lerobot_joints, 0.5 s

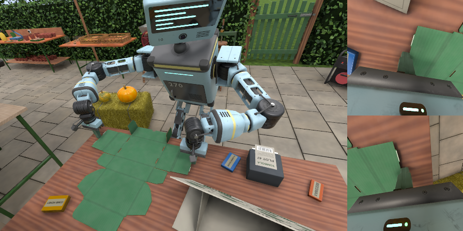R joints 121 58 -104 92 -90 78 -149, 537 -377 22, 0 0 -100, 6 -100 0, 0. L joints 104 42 -81 103 79 -91 63, 508 198 20, -1 -1 -100, 5 -100 1, 0. Torso joints 367. Base. Camera 941 347 657, -70 -37 -62, -41 91 -9
{"right_j1.pos": 121.5, "right_j2.pos": 58.1, "right_j3.pos": -103.6, "right_j4.pos": 92.2, "right_j5.pos": -89.6, "right_j6.pos": 77.8, "right_j7.pos": -149.3, "right_grip.pos": 0, "left_j1.pos": 104.2, "left_j2.pos": 41.8, "left_j3.pos": -81.1, "left_j4.pos": 103.0, "left_j5.pos": 78.8, "left_j6.pos": -90.8, "left_j7.pos": 63.0, "left_grip.pos": 0, "t1.pos": 367.1, "forward.pos": 0.0, "left.pos": 0.0, "turn_left.pos": 0.0}

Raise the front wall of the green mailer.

{"right_j1.pos": 124.4, "right_j2.pos": 59.4, "right_j3.pos": -99.5, "right_j4.pos": 92.8, "right_j5.pos": -82.0, "right_j6.pos": 81.2, "right_j7.pos": -151.1, "right_grip.pos": 0, "left_j1.pos": 107.3, "left_j2.pos": 42.6, "left_j3.pos": -76.9, "left_j4.pos": 104.3, "left_j5.pos": 85.7, "left_j6.pos": -90.5, "left_j7.pos": 63.4, "left_grip.pos": 0, "t1.pos": 369.3, "forward.pos": 0.0, "left.pos": 0.1, "turn_left.pos": 0.0}
